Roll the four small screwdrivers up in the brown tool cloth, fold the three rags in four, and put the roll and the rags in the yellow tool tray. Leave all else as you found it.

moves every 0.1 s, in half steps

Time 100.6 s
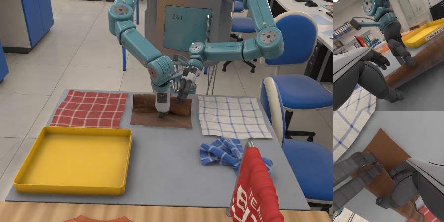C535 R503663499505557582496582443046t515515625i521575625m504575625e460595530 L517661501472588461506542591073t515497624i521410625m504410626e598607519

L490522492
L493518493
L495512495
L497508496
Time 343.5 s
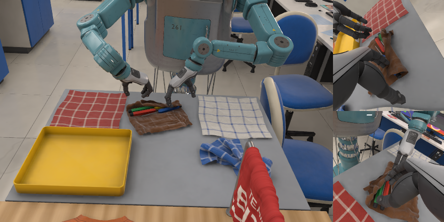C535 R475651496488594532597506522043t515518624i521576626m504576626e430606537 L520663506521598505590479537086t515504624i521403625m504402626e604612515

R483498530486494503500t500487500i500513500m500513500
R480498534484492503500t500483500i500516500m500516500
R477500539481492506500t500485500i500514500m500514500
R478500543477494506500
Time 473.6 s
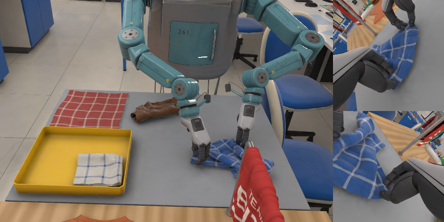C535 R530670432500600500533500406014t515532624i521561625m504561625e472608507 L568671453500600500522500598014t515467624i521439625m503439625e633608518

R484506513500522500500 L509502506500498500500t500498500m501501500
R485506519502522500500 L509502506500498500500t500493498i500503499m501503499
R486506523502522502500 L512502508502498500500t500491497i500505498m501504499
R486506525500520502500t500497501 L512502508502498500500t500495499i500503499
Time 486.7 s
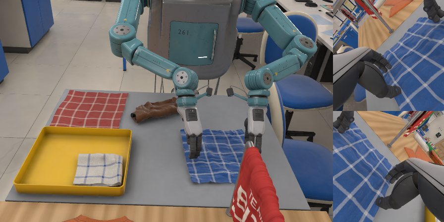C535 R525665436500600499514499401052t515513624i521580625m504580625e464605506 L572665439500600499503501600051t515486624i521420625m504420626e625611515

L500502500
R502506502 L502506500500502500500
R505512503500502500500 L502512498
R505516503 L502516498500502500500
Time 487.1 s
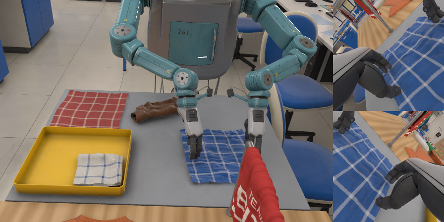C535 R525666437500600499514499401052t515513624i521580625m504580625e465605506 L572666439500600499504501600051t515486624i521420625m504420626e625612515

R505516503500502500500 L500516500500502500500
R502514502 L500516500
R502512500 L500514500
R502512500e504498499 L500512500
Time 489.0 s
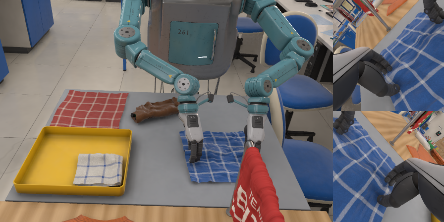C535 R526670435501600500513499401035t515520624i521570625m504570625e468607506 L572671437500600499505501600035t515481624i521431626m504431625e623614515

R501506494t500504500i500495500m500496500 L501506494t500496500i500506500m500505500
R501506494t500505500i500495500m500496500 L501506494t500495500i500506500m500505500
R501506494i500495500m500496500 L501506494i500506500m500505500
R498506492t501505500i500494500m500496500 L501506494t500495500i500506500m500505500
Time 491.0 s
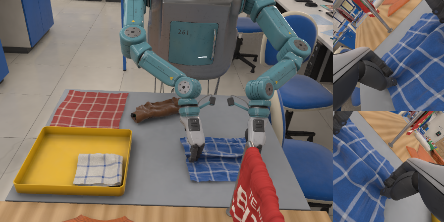C535 R527670431501600499513499401000t515537625i522548625m504548625e473606506 L571670433500600499505501600000t514465625i520451625m504452626e620613513

hold
Rm500495498
hold
Lt502480493
hold
R500502498 L502502500
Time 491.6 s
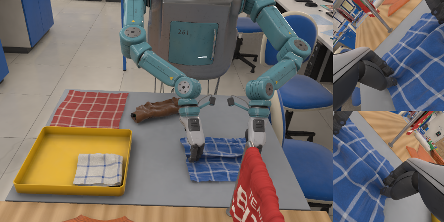C535 R527670431501600499513499401000t516537625i524548625m504548625e473606506 L571670432500600499505501600000t515465625i522452625m504452626e620613513

R500496500 L502496500
R498486500 L502486500
R498476500 L500476502
R498472502 L498470502
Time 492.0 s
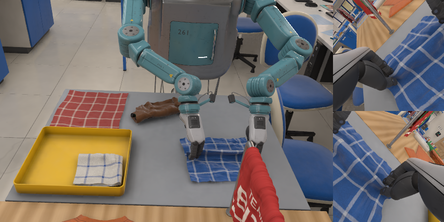C535 R527667431500600499513499401000t516538625i524548625m504548625e471605506 L571667433500600499505501600000t515465625i522452625m504452626e621612513

R498470502 L500470502e509480496
R498468502 L501468504
R499466504 L501466504
R500466508500502502500 L501466506
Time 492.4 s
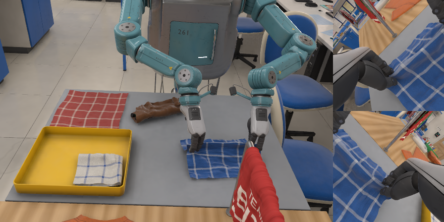C535 R526660432500600499513499401000t516538625i524548625m504548625e469602505 L572660433500600499505501600000t515465625i522452625m504452626e623608512

R500466508 L501466506500502500500
R500468510500502500500 L500468508
R498468513e485480497 L500468508500502500500
R498468513500502500500e485478497 L502468508502502500500
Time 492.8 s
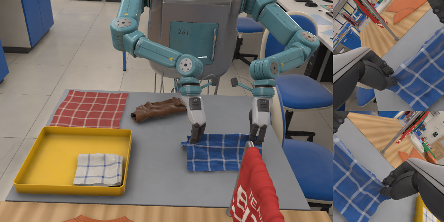C535 R526652434500600499511499401000t516538625i524548625m504548625e466598504 L572653435500600499506501600000t515465625i522452625m504452626e625606512

R498468513500502500500 L502468510500504500500
R501470514 L500470510
R499470515500502500500 L500470510500502500500
R499472516502504500500 L500472512502502500500
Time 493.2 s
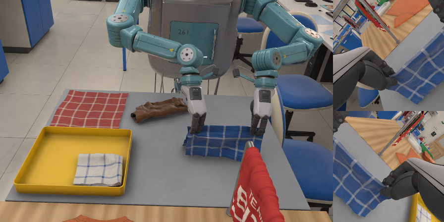C535 R526646437500600499509499400000t516538625i524548625m504548625e463595504 L572646437500600499508501600000t515465625i522452625m504452626e627603512

R499474516 L500474512
R501478514500502500500 L502476512500502500500
R500482512500502500500 L502480510
R500486508 L502486508500502500500
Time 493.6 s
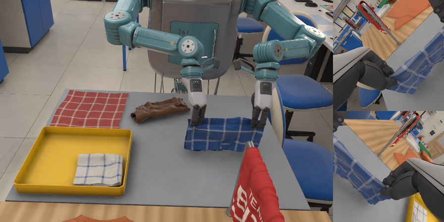C535 R526642440500600499508499400000t516538625i524548625m504548625e461593504 L572642440500600499509501600000t515465625i522452625m504452626e629601513

R499490506 L501492504
L500496502
R500498502
hold
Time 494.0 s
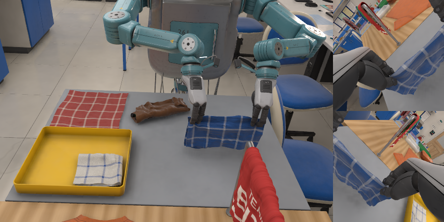C535 R526640441500600499508499400000t516538625i524548625m504548625e460592504 L572640440500600499510501600000t515465625i522452625m504452626e629601513

hold
hold
hold
R500500500500502500500
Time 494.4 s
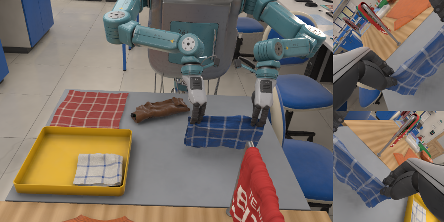C535 R526640441500600499508499400000t516538625i524548625m504548625e460592504 L572640440500600499510501600000t515465625i522452625m504452626e629601513

hold
hold
hold
hold
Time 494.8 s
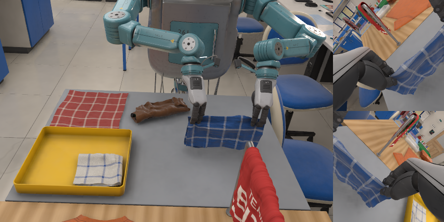C535 R526640441500600499507499400000t516538625i524548625m504548625e461592504 L572640440500600499510501600000t515465625i522452625m504452626e629601513

hold
hold
hold
hold
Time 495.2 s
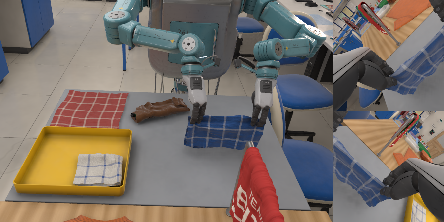C535 R526640441500600499507499400000t516538625i524548625m504548625e461592504 L572640440500600499510501600000t515465625i522452625m504452626e629601513

hold
hold
R500502498496498501500 L500500498496502501500
R500502498492498502500 L500500498492502502500
R500504498488498500500 L500504498488502500500
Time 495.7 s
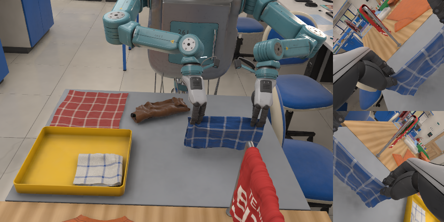C535 R526640440500600495508496400000t516538625i524548625m504548625e460593504 L572640440500600495511505599000t515465625i522452625m504452626e630601514

R500504498484498501500 L502506498486502501500
R500508500482498499500 L500510502482502499500
R501514504482500499500e487508505 L501512504480500500500e517510515
R498520511480500500500 L500520510480500500500
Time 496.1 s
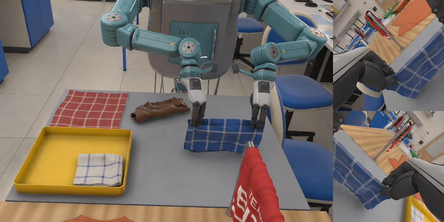C535 R526643440500598482509482402000t516538625i524548625m504548625e457595505 L572643440500598482511518598000t515465625i522452625m504453626e633604516

R499524516480500502500 L501522516480500500500
R500526522484500501500 L500526522484500501500
R501524524488500500500 L503524524488500500500
R501522526490500500500 L501522526490500500500
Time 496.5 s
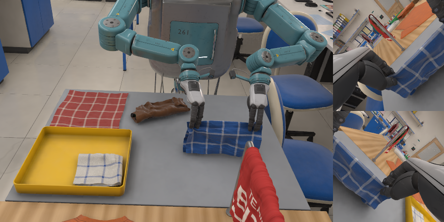C535 R526648445500596471509471405000t516538625i524548625m504548625e455599506 L572648444500596471512529595000t515465625i522452625m504453626e637608521

R501522526492500500500 L501522526492500500500
R499522527494500501500 L501522526494500501500
R499522529494500501500 L501522526494500501500
R501522528494500501500 L501522528494500499500
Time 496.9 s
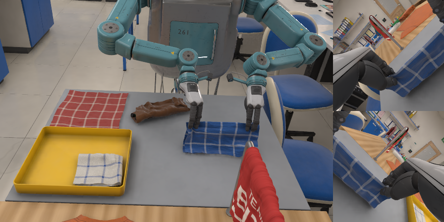C535 R526652450500594466509466406000t516538625i524548625m504548625e453604508 L572652450499594466511534593000t515465625i522452625m504453626e639612525

R501522526494500499500 L501522528494500499500
R499520527494500499500e497512505 L501522526494500499500
R499522527494500501500 L501522526492500500500
R501522524492500502500 L501522526492500502500
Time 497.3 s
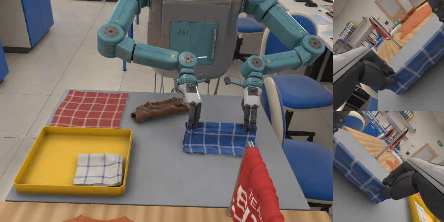C535 R526657456499592461509461408000t516538625i524548625m504548625e452607509 L572657455500592461512539591000t515465625i522452625m504453626e641616530

R501522526492500502500 L501522526494500501500
R501522526494500499500 L501522524494500499500
R499522525494500499500 L501522524492500500500
R501524524492500500500 L501524524492500500500e507512517
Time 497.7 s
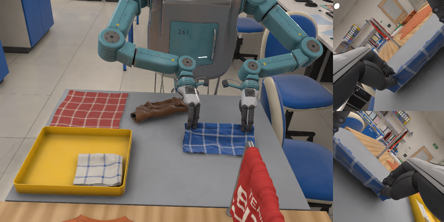C535 R526661461500590456509456411000t516538625i524548625m504548625e452612511 L572661460499590456511544589000t515465625i522452625m504452626e642620534

R501524524492500502500 L501524524494500499500
R500524522494500501500 L502522522494500499500
R500520520494500501500e505514505 L500520520494500501500
R501518518494500499500e505512505 L499518518494500501500
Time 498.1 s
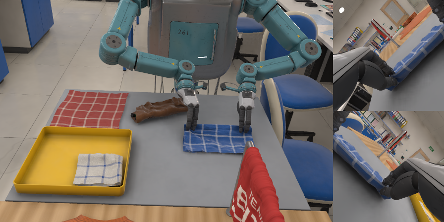C535 R526666466499587452509452413000t516538625i524548625m504548625e453616512 L572666465499588452511548587000t515465625i522452625m504452626e643623537

R501514514494500499500e505510505 L501516514494500499500
R500512510 L502512510
R499508506 L501508506
L500504502
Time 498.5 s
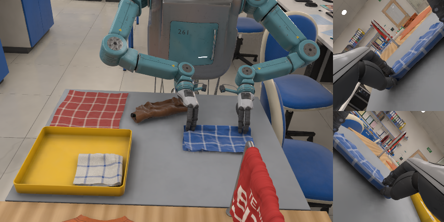C535 R526668467500586450509450414000t516538625i524548625m504548625e454618513 L572668467500586450512550586000t515465625i522452625m504452626e643624539

R500502500
hold
hold
R500498500i496490496m501496498 L500498500
R500496502502500500500t500510496i497497498m500503499 L500496502502500502500t501489496i498502499m500498499
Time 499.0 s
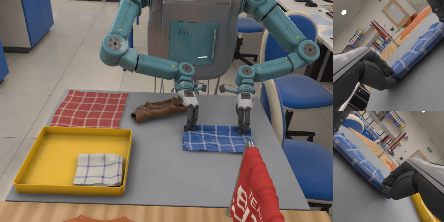C535 R526668467500587450509450414000t516538625i523548625m504548625e454618513 L572668467499587450512550586000t515465625i522452625m504452626e643624539

R500496502506500501500t500494499i499511501m500516501 L500496502506500501500t500504499i500484502m499484500
R498496502510500500500t500483499i500525501m500522501 L500496502510500500500t500514499i500478500m500480500
R498496502510500500500t501481500i499525501m500516500 L500498502510500500500t500518500i500476499m500478500
R501496506510500500500t500486500i498517499m500512500 L499498506510500500500t500512500i499486499
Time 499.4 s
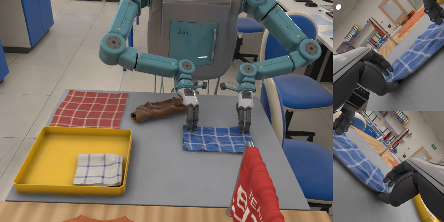C535 R526667468499590456509456411033t515522624i522571626m504568625e453617513 L572668468499590456511544589034t515478624i522429625m504430625e643623538

R501496514512500500500t500495500m500507500 L499494515512500500500
R500492522516500499500 L500490522516500499500m500498500
R500482522522500500500 L502482522522500498500
R499474518524500499500 L502474520524500499500
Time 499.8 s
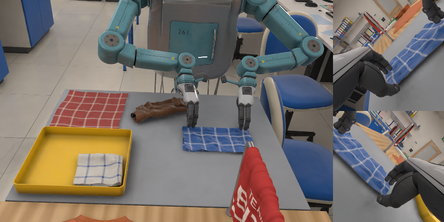C535 R526665473500595468509469406040t515519624i521574625m504574626e452615513 L572665472500595468511532594039t515480624i521426625m504426625e644620537

R500480510516500499500 L500480512516500501500
R501492506
Re503492495 L500500500502500500500
hold
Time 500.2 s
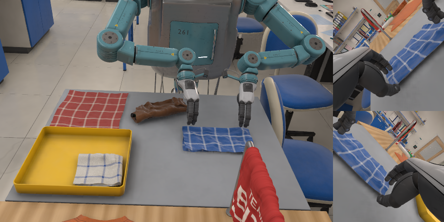C535 R526663474500596473509473404040t515519624i521575625m504574626e451613512 L572663474499596473511527596039t515481624i521426625m504426625e645618536

hold
hold
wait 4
R500480498511492502500t500494500i500505500m500506500 L510476498508500500500
R501460494521482504500i500506500 L520454496518498501500e515458485
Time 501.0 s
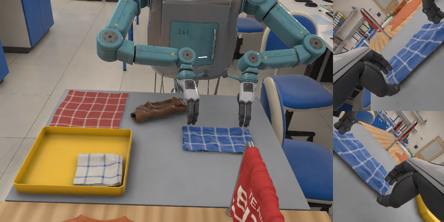C535 R526662474500597476511476404042t515518624i521576625m504576626e450611511 L573662474499597475511524596039t515481624i521426625m504426625e645617535

R504460491519476504500 L526452495518498501500
R506474491515474503500 L524464497512498500500
R508484490511472502500 L526476499508496500500
R512490490509470502500 L527482501506496501500
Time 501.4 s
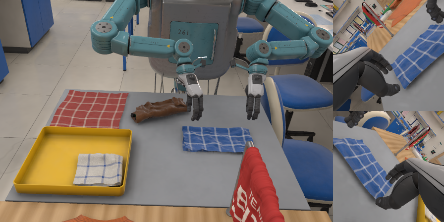C535 R528655473500599487530488405051t515514624i521580625m504580626e447604509 L579653473499599485509515599039t515481624i521426625m504426625e649609535

R516494487507470503500 L527484501506498499500
R517494484507470503500 L527486501504498499500
R517496484505468503500e503474493 L529488503504498501500
R521496484504466501500 L527490503504498501500
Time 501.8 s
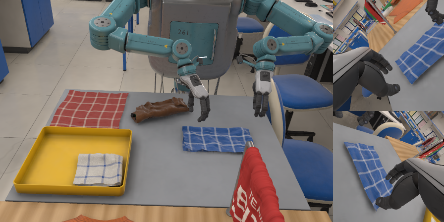C535 R531654470500600492549493413052t515514624i521580625m504580626e447599508 L584651474500599488508512599039t515481624i521426625m504426625e652605538

R523496483504466501500 L525490503
R521498484504468501500 L525492501502498500500
R521498484502468502500 L525492501504496499500
R521498484502466502500 L523492502
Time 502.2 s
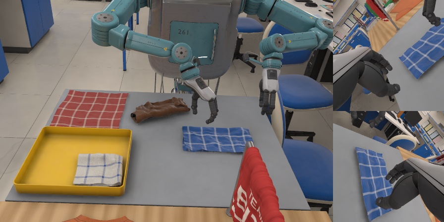C535 R536654467500600495571496430052t515514624i521580625m504580626e449595507 L590649475500600491506509599039t515481624i521426625m504426625e655602541

R521500484502466502500 L521492502502498500500
R519502484502468500500 L521492502502498500500
R520504486502468500500 L517492503504498501500
R518506486502468500500 L517492503
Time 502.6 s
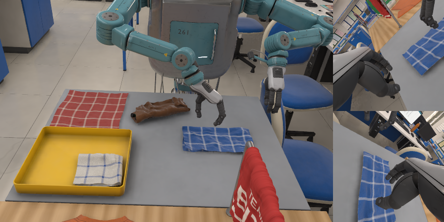C535 R540654464501600497586498449052t515514624i521580625m504580626e454594505 L594647475500600493504507600039t515481624i521426625m504426625e657600543

R518512486500468500500 L517492503504498499500
R518516486500468502500 L515492503
R520518486502468502500 L513492504502498500500
R520520486502468500500 L513492504502498500500
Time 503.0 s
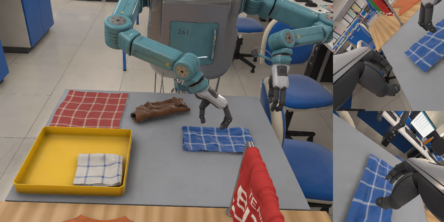C535 R545657461501600499595499470052t515514624i521580625m504580626e461598505 L597645476500600495503505600039t515481624i521426625m504426625e659598545

R518524486500470500500 L513494504504498499500
R516524489500472500500 L511496504
R514520489500476500500 L509496504
R511516492500480500500 L505496503502498502500
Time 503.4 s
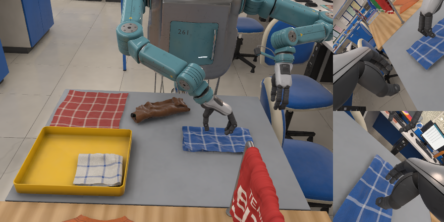C535 R548662458501600500600499490052t515514624i521580625m504580626e472603505 L600644477500600497502503600039t515481624i521426625m504426625e660597547

R507512495500486500500 L502498502
R506508497500490500500 L502500500
L502500502
hold
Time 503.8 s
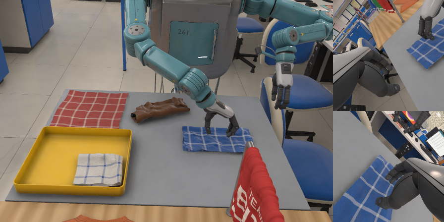C535 R549664457501600500600499498052t515514624i521580625m504580626e477604506 L600644477500600498501502600039t515481624i521426625m504426625e660596547

hold
hold
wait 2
R500500498
hold
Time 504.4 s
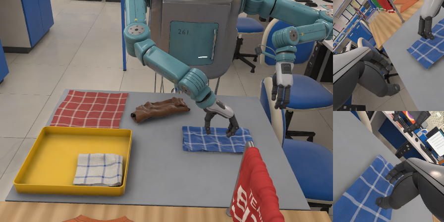C535 R549664457501600500600499498052t515514624i521580625m504580626e477604506 L600644477500600498501502600039t515481624i521426625m504426625e660596547

hold
hold
R500506502
R501514504
R501518504
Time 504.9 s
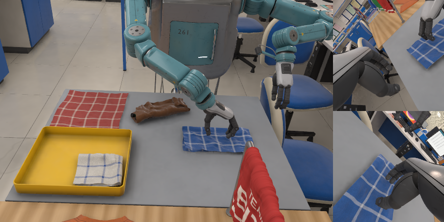C535 R549665458501600500600499498052t515514624i521580625m504580626e477605506 L600644477500600498501502600039t515481624i521426625m504426625e660596547

R499518504
R498518502
R500516500
R502512500
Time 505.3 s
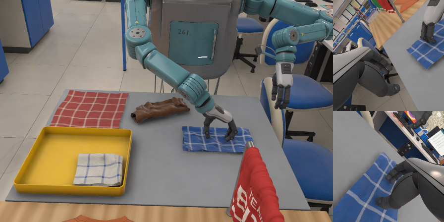C535 R549669458501600500600499498052t515514624i521580625m504580626e478607507 L600644477500600498501502600039t515481624i521426625m504426625e660596547

R500510500
R498508500
R500506500
hold
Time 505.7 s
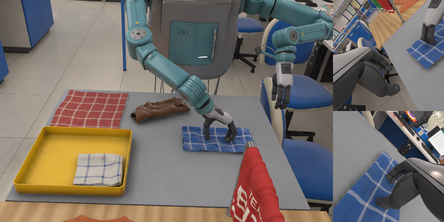C535 R549670458501600500600499498052t515514624i521580625m504580626e479607507 L600644477500600498501502600039t515481624i521426625m504426625e660596547

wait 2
R502502500t500504500i500497500m500497500
R504502499t500506500i500495500m500495500
R506502499m500495500
R506502501t500505500i500495500m500495500
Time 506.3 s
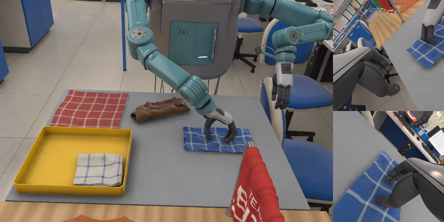C535 R550670458501600500600499498044t515517624i521576625m504576625e480607507 L600644477500600498501502600039t515481624i521426625m504426625e660596547

R506502501t500504500i500496500m500495500
R506502501t500504500i500496500m500495500
R506502501t500504500i500496500m500495500
R506502499t500504500i500496500m500495500
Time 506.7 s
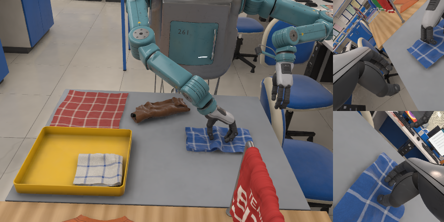C535 R551670458501600500600499498035t515521624i521571625m504570625e481607507 L600644477500600498501502600039t515481624i521426625m504426625e660596547

R506502499t500504500i500496500m500495500
R506502501t500504500i500496500m500495500
R506502501t500504500i500496500m500495500
R506502501t500505500i500496500m500495500
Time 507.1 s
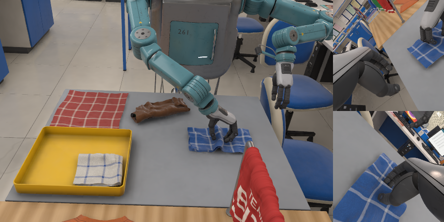C535 R553670458501600500600499498026t515524624i521566625m504564626e483607507 L600644477500600498501502600039t515481624i521426625m504426625e660596547

R506502501t500505500i500496500m500495500
R506502499t500505500i500496500m500494500
R506502499t500505500i500496500m500494500
R506502501t500505500i500496500m500494500
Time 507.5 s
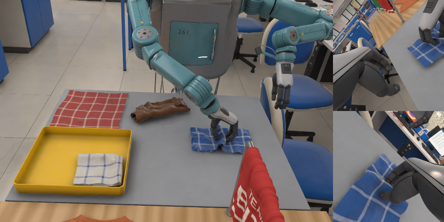C535 R554670458501600500600499498015t515530624i521561625m504557626e484607508 L600644477500600498501502600039t515481624i521426625m504426625e660596547

R506502501t500505500i500496500m500494500
R506502501t500505500i500495500m500494500
R506502501t500505500i500495500m500494500
R506504499t500506500i500495500m500494500
